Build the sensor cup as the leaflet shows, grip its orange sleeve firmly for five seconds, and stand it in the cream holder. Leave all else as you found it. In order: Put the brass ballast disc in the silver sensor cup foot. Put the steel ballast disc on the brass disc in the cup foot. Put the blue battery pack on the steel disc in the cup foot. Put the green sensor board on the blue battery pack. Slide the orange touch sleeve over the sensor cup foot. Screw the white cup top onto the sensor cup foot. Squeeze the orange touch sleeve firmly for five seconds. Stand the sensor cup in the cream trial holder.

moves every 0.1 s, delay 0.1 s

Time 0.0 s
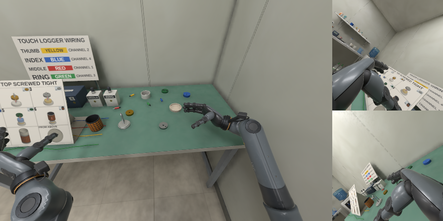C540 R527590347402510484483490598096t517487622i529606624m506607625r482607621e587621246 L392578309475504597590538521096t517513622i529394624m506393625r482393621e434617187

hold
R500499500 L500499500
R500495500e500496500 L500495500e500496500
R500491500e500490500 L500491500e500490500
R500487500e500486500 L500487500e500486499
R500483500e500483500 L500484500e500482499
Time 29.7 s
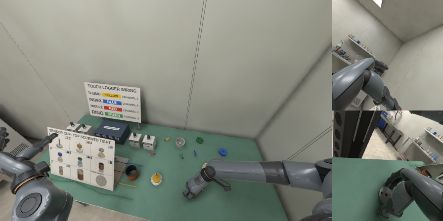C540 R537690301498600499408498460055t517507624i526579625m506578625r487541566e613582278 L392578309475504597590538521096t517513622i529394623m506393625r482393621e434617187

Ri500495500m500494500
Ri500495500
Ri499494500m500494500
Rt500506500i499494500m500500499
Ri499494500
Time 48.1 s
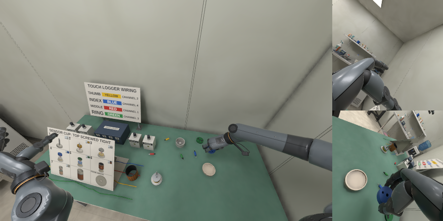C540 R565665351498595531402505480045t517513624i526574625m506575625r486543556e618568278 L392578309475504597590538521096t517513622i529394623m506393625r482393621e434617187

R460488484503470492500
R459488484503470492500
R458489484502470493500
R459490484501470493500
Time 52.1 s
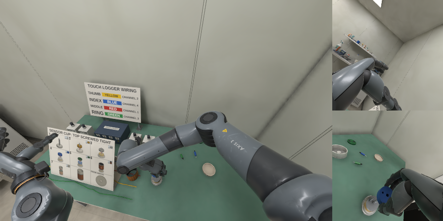C540 R487664318502600500598498480045t517513624i526574625m506575625r486543556e537574313 L392578309475504597590538521096t517513622i529394623m506393625r482393621e434617187

R499505501
R500505501
R500505501
R500505501
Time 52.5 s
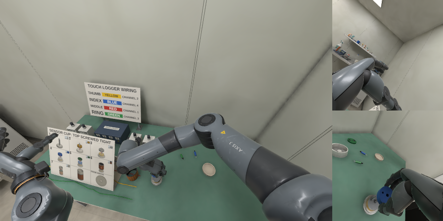C540 R487666319502600499598498479045t517513624i526574625m506575625r486543556e536576312 L392578309475504597590538521096t517513622i529394623m506393625r482393621e435617187

R500505500
R500506499
R500506499
R500505500
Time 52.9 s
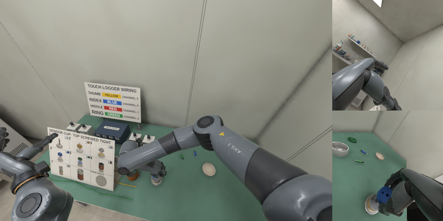C540 R487669319502600499598498479045t517513624i526574625m506575625r486543556e536577311 L392578309475504597590538521096t517513622i529394624m506393625r482393621e435617187

R500505500
R500505500
R500505500
R500505500
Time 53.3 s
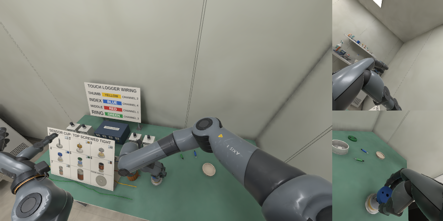C540 R487671319502600499598498479045t517513624i526575625m506575625r486543556e535579311 L392578309475504597590538521096t517513622i529394623m506393625r482393621e434617187

R500505500
R500506500
R500506500
R500505500
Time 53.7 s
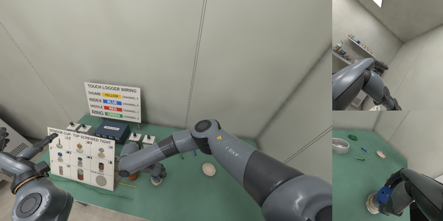C540 R487673319502600500598498479045t517513624i526575625m506575625r486543556e534580310 L392578309475504597590538521096t517513622i529394623m506393625r482393621e434617187

R500504500
hold
R500501500
hold
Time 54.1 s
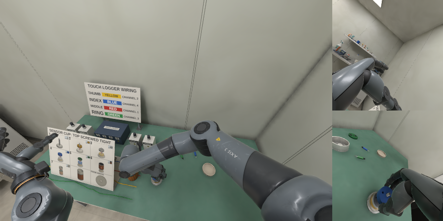C540 R487675319502600499598498479045t517513624i526575625m506575625r486543556e534581309 L392578309475504597590538521096t517513622i529394623m506393625r482393621e434617187

hold
R500508500
R500515500
R500514500
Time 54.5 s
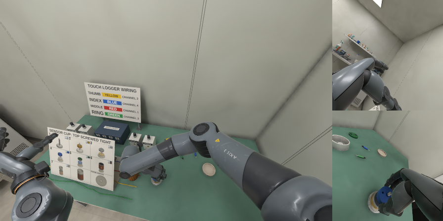C540 R487679319502600499598498479045t517513624i526575625m506575625r486543556e533583308 L392578309475504597590538521096t517513622i529394623m506393625r482393621e434617187

R500510500t502513498i500494499m500494499
R500505500t501504500i500498500m500498500
Rt500499500i500501500m500501500
Rt500499500i500501500
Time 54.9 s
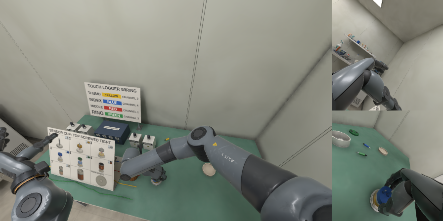C540 R487681319502600499598498479047t517512624i526575625m506576625r486543556e532585307 L392578309475504597590538521096t517513622i529394623m506393625r482393621e434617187

Rt500498500i500502500m500502500
Rt500498500i500502500m500502500
Rt500495500i501507500m500507500r500499502
Rt500492500i501511500m500511500r500499505
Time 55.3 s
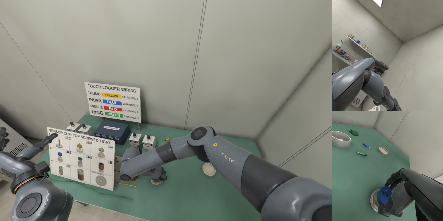C540 R487681319502600500598498479053t517509624i526579625m506579625r486542557e532585307 L392578309475504597590538521096t517513622i529394623m506393625r482393621e435617187

Rt500495500r500498506
Rt500498500r500498506
Rr500499505
Rt500501500r500500504
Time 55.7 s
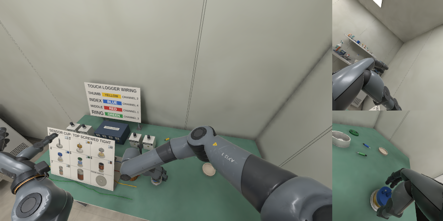C540 R487681319502600500598498479067t517505624i527588625m506588625r487540564e532585307 L392578309475504597590538521096t517513622i529394623m506393625r482393621e435617187

hold
hold
R500484500t500498500i500503500m500502500
R500467500500501500500e510479513
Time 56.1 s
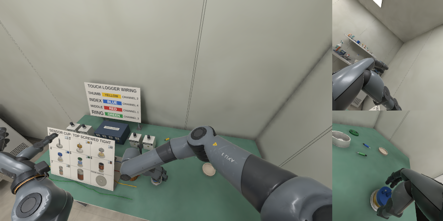C540 R487678319502600499598498479067t517505624i527588625m506589625r487540566e533583308 L392578309475504597590538521096t517513622i529394623m506393625r482393621e435617187

R499463499501505502500i500502500e513476514
R498468497503511504500
R497477496505518507500
R495485494506523509500
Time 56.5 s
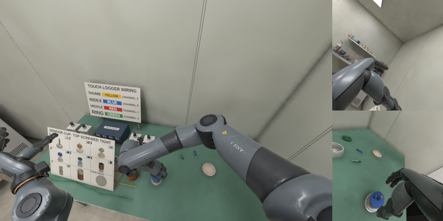C540 R486665318496600505593506463070t517504624i528590625m506590625r487541566e541575313 L392578309475504597590538521096t517513622i529394623m506393625r482393621e435617187

R495490494506526511500
R496493495506528513500
R500495499504529513500
R504496503502529512500e534500500
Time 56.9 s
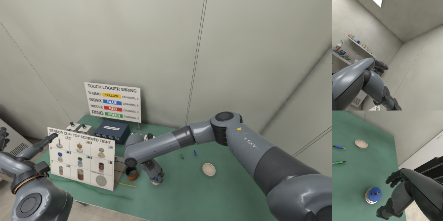C540 R484661317482596520562527427070t517504624i528590625m506590625r487541566e554575315 L392578309476504597590538521096t517513622i529394623m506393625r482393621e435617187

R508499508500529511500e534500498
R511501511499529510500
R514502515498530510500
R517503517497530510500
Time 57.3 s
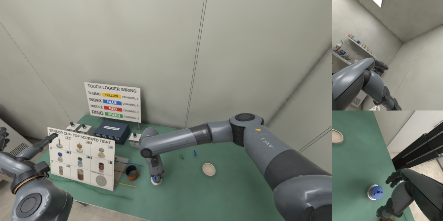C540 R488661321478594527525532409070t517504624i528590625m506590625r487541566e569576313 L392578309476504597590538521096t517513622i529394623m506393625r482393621e435617187

R520504520497529509500
R521505521497529509500
R523505523496530509500
R524506525496530508500
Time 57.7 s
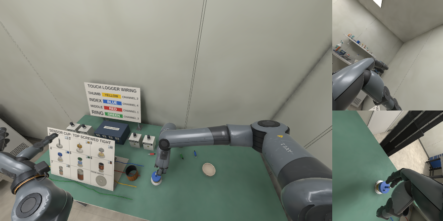C540 R498663333480592532471526408070t517504624i528590625m506590625r487541566e584578306 L392578309476504597590538521096t517513622i529394623m506393625r482393621e434617187

R524506526497529508500e526499486
R525507526497529508500
R527507527496530508500
R528506527496530509500
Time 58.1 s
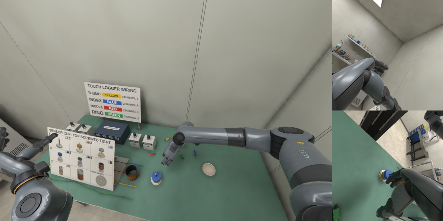C540 R508665343484592535435516426070t517504624i528590625m506590625r487541566e595579300 L392578309476504597590538521096t517513622i529394623m506393625r482393621e434617187

R529506527496529509500
R530506527495529508500
R531506528494529508500
R532505528494529508500e510500490
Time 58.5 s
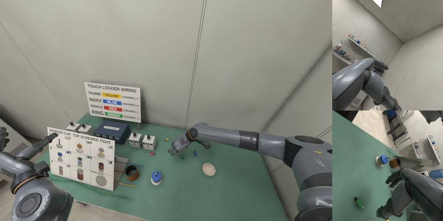C540 R521668356488593533407501462070t517504624i528590625m506590625r487541566e601581293 L392578309475504597590538521096t517513622i529394623m506393625r482393621e434617187

R534505529494530507500
R535504529492530506500
R538504529491529505500
R540503529490528505500
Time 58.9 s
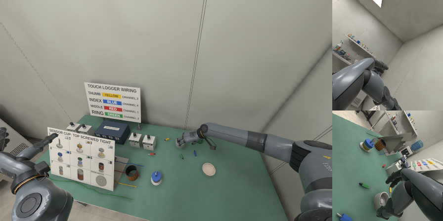C540 R537670368493596526401490508070t517504624i528590625m506590625r487541566e604581291 L392578309475504597590538521096t517513622i529394623m506393625r482393621e434617187

R542503529488528504500e498497504
R543503530487528502500e494494509
R541502530488527500500
R537504526490525499500
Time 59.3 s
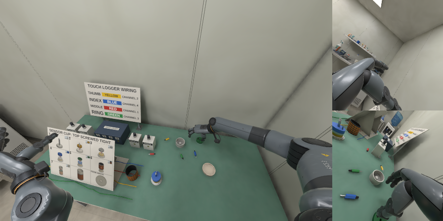C540 R556671381496600509414492550070t517504624i528590625m506590625r487541566e601580294 L392578309475504597590538521096t517513622i529394623m506393625r482393621e434617187

R528508519493519499500
R518511511495512499500
R507509505
R501503502500501499500
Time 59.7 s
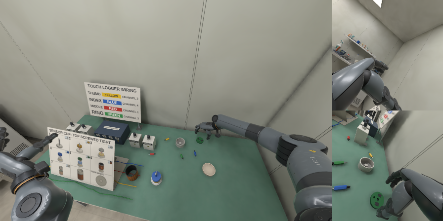C540 R565675387498600501426498567070t517504624i528590625m506590625r487541566e597582297 L392578309475504597590538521096t517513622i529394623m506393625r482393621e434617187

R500500500
hold
R500502500
R498516502
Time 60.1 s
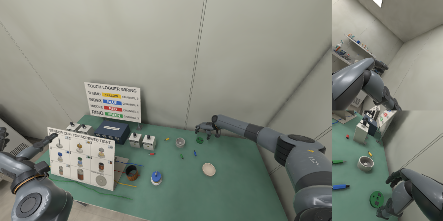C540 R565676387498600502426498567070t517504624i528590625m506590625r487541566e596582297 L392578309475504597590538521096t517513622i529394623m506393625r482393621e434617187

R495530504501500500500
R495531503
R498523501
R500512500
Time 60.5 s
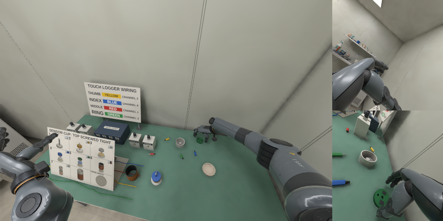C540 R564688388498600502426497567070t517504624i528590625m506590625r487541566e586591299 L392578309475504597590538521096t517513622i529394623m506393625r482393621e435617186

hold
hold
R500500500
hold
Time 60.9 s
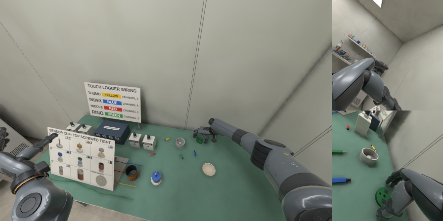C540 R564688388498600502426497567070t517504624i528590625m506590625r487541566e584592300 L392578309475504597590538521096t517513622i529394623m506393625r482393621e434617187

R500501500
R500503499
R500503499
R500503500
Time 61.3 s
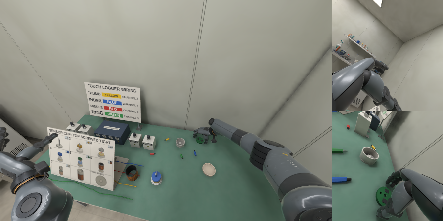C540 R564689388498600502426497567070t517504624i528590625m506590625r487541566e583592300 L392578309475504597590538521096t517513622i529394623m506393625r482393621e434617187

R500503500
R499503500
R500504500
R500500500
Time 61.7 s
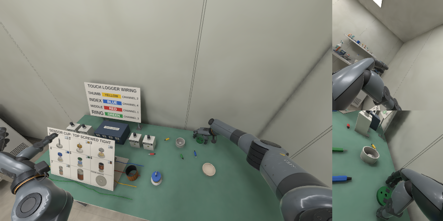C540 R563690388498600502426497567071t516503624i528590625m506590625r487541566e581593301 L392578309475504597590538521096t517513622i529394623m506393625r482393621e435617187

hold
hold
hold
hold
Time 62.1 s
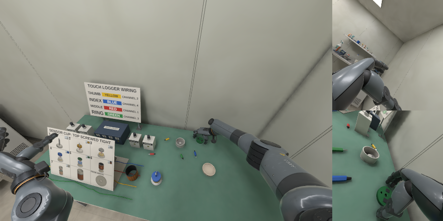C540 R564690388498600502426497567071t517503624i528590625m506590625r487541566e581593300 L392578309475504597590538521096t517513622i529394623m506393625r482393621e434617187

hold
R500501500
R500503500t500502500i500498500m500497500
Rt500504500i500496500m500495500
hold
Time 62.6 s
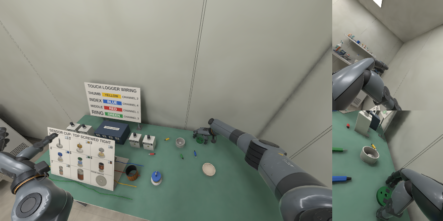C540 R564690389498600502426497567069t517503624i527589625m506588625r487541566e580593301 L392578309475504597590538521096t517513622i529394623m506393625r482393621e435617187

Ri500496500m500495500
Rt500505500i500496500m500495500
Ri500496500m500495500
Ri500496500m500495500
Rt500506500i500495500m500494499
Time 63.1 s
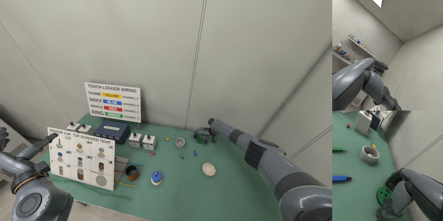C540 R564690389498600502426497567062t517503623i527583625m506582625r487541566e580593301 L392578309475504597590538521096t517513622i529394623m506393625r482393621e435617187

Ri500495500m500494499
Rt500506500i500495500m500494500
Rt500507500i500495500m500495500
Ri500495500m500495500
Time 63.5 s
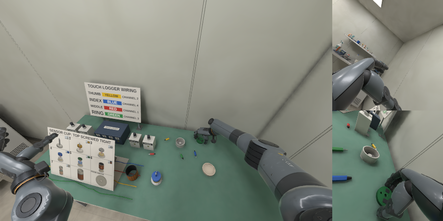C540 R564690388499600502426498567055t517504623i526577625m506576625r487541566e580593301 L392578309475504597590538521096t517513622i529394624m506393625r482393621e435617187

Ri499494500m500495500
Rt500507500i499494500m500495500
Rt500508500i499494500m500495500
Rt500504501i500499500m500499500
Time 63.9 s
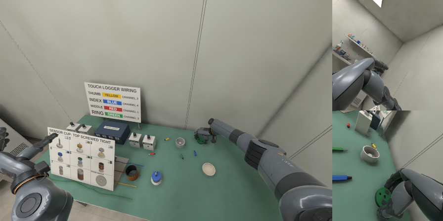C540 R564690388499600502426498567049t517505623i526572625m506571625r487541566e580593301 L392578309475504597590538521096t517513622i529394623m506393625r482393621e435617187

Rt500508500i500498499m500498499
Rt501513500i500496499m500497499r500500497
Rt501515500i500494499m500496499
Rm500496499r500500497
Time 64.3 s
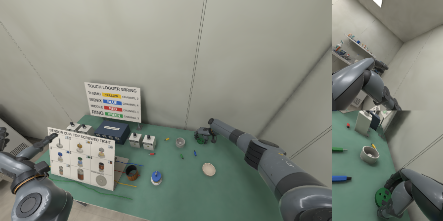C540 R564690389499600502426497567048t516506623i526571625m506570625r487541565e580593301 L392578309475504597590538521096t517513622i529394623m506393625r482393621e435617187

Rt501515500i499493499m500495499r500500497
Rm500494498r500500497
Rr500500497
R500500499
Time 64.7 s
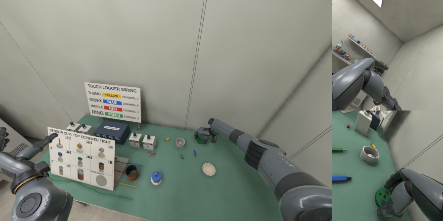C540 R564690389498600502426497567048t516506624i526571625m506569625r487541561e580593301 L392578309475504597590538521096t517513622i529394623m506393625r482393621e435617187

R500488499501499500500r500501497
R499476498502496500500
R496474491504489500500
R493478484507481500500r500501498
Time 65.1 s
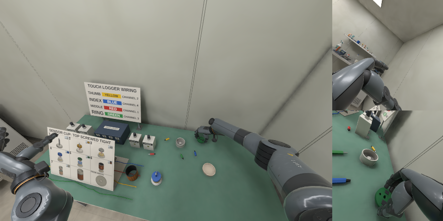C540 R563682386499600505421496561047t516506624i526571625m506570625r487542558e592588297 L392578309475504597590538521096t517513622i529394623m506393625r482393621e434617187

R491481480509475499500
R490481479510471497500e520491488
R489481479510470496500e518489490
R488481479510470495500e515490491
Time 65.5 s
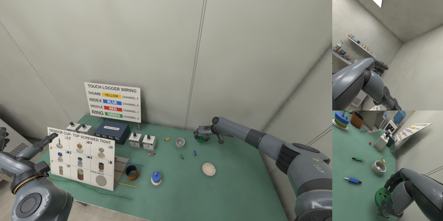C540 R559675379498598518404493528047t516506624i526571625m506570625r486542556e602584291 L392578309475504597590538521096t517513622i529394623m506393625r482393621e434617187

R486483478509470494500e512490494
R485483478507470493500
R482484478506470493500
R480485478505470492500
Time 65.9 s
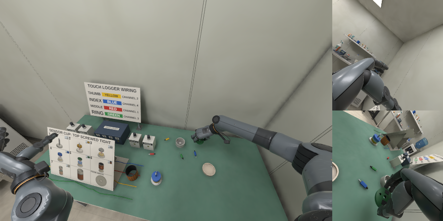C540 R553667370497595530401502483047t516506624i526571625m506570625r486542556e606580289 L392578309475504597590538521096t517513622i529394623m506393625r482393621e434617187

R478486478504470492500
R477487478504470492500
R476488478503470491500e494491511
R474488478503470491500
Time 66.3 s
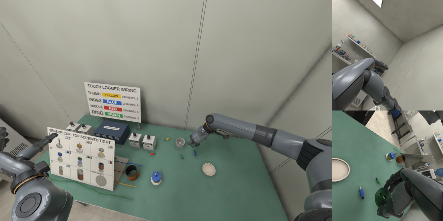C540 R543661359493593535420516442047t516507624i526571625m506570625r486542556e606576291 L392578309475504597590538521096t517513622i529394623m506393625r482393621e434617187

R473488478502470491500
R472489478502470491500
R471490478501470491500
R472491478501470490500
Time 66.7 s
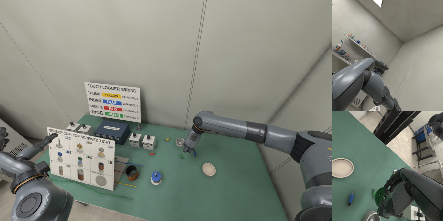C540 R531656349490593535458528414047t516507624i526571625m506570625r486542556e600575297 L392578309475504597590538521096t517513622i529394623m506393625r482393621e434617187

R472492478501471490500
R471494479500471490500e475498519
R471495479500470490500e471498520
R472496479499470490500e469500518
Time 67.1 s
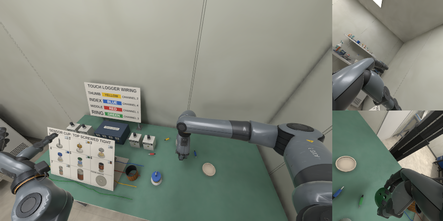C540 R519653340488594531506532405047t516507624i526571625m506570625r486542556e589574305 L392578309475504597590538521096t517513622i529394623m506393625r482393621e434617187

R473498479498471490500t502514499r500501500e466502516
R474500480498471490500e463502515
R474502481497471490500
R474504481495471490500
